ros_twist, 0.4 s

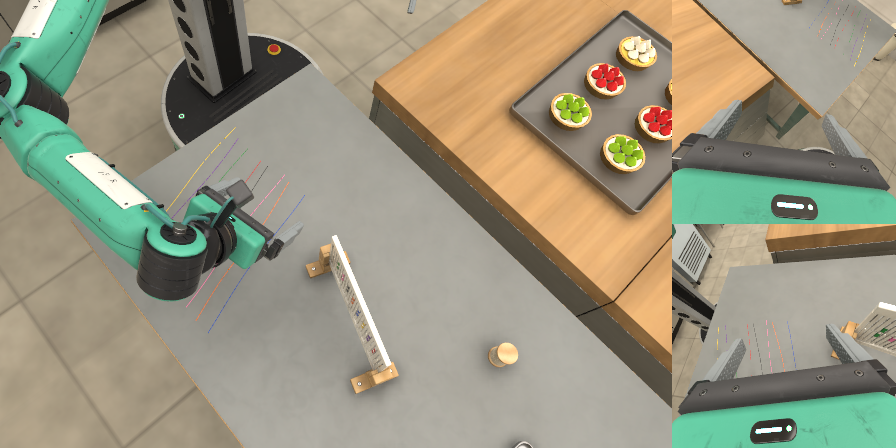R 620 -427 137, -13 76 -64, 99 15 -2, 110. L 452 26 135, 39 -65 -65, -84 -55 4, 110. Camera 883 -610 828, -22 32 -92, 72 70 7

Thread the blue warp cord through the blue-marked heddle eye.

right_twist: {linear: {x: 0.016, y: -0.010, z: -0.008}, angular: {x: -0.01, y: -0.03, z: 0.11}}
right_gripper: {position: 0.110}
left_twist: {linear: {x: 0.000, y: 0.000, z: 0.000}, angular: {x: 0.00, y: 0.00, z: 0.00}}
left_gripper: {position: 0.110}
